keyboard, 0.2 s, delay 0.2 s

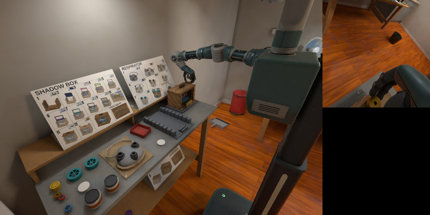R 203 441 1174, -1 100 -1, 97 1 -26, 22, tips 15 28 124, 24 65 125, 6 66 125, -10 42 57, -22 41 52. Base. Camera 1447, -2 50 87, 100 4 0

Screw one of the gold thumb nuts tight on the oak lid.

> f1 s1 q24 x1
